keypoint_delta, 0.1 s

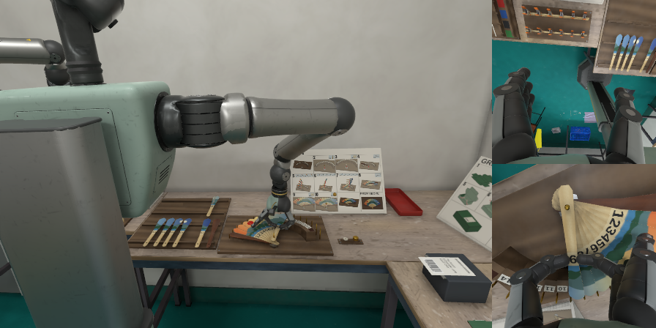R 96 597 920, -5 100 2, -94 -5 34, 9, tips 0 -15 130, 23 95 136, 0 11 130, -23 89 140. L -659 216 995, 0 100 -1, 100 0 -10, 126, tips 0 76 145, 23 -74 147, 0 -74 147, -23 -74 147. Base. Camera 632, -2 33 94, 100 5 0

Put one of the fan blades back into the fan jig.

R500505499493500504509501498t500504498i500501500m500495498r500501499 L500500500500500500500500500 B500500500
